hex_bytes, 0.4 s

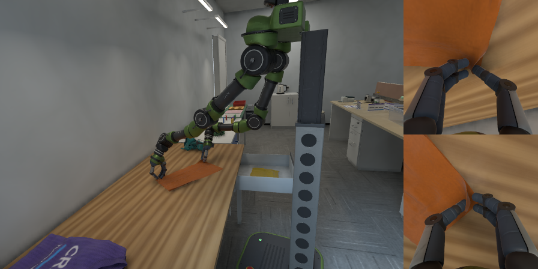R -22 606 1501, -27 96 -2, -8 0 100, 6, tips 0 -12 145, 12 11 147, -12 11 146. L -307 609 1270, -5 100 7, -78 0 -62, 6, tips 0 12 144, 12 -12 146, -12 -11 145. Base. Camera 1411, -2 27 96, 100 6 0

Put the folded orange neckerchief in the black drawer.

80085E802800800800B118007C07FE80083A7FC8008337F87F485C7FC800800800AF180084B8028007BA7FC8007AD806800800800
